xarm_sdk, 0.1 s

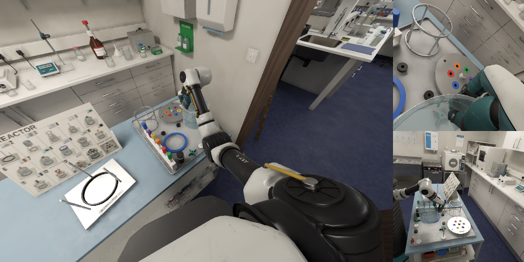R 623 -229 200, -7 -1 -100, 88 46 -6, 0, tips 16 38 124, 21 51 126, 5 50 125, -12 45 120, -27 49 109. Base. Head -25 50. Camera 63 -36 688, 58 -27 -77, -42 -91 0
arm.set_servo_cartesian([623.4, -229.1, 200.4, -176.3, -1.5, 117.5])
arm.set_gripper_position(0)
arm.move_thumb(15.7, 38.3, 123.8)
arm.move_index(20.8, 50.8, 125.7)
arm.move_middle(5.1, 49.9, 124.9)
arm.move_ring(-12.5, 45.3, 120.2)
arm.move_little(-27.2, 49.0, 109.2)
base.move(0.0, 0.0, 0.0)
head.move(-25.0, 49.9)

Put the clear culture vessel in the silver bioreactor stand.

arm.set_servo_cartesian([631.7, -216.0, 234.6, -173.5, -1.8, 110.5])
arm.move_thumb(19.9, 71.0, 106.8)
arm.move_index(19.0, 30.0, 115.5)
arm.move_middle(5.0, 41.8, 120.4)
arm.move_ring(-12.3, 44.5, 119.7)
arm.move_little(-27.1, 49.0, 109.2)
head.move(-24.9, 49.9)
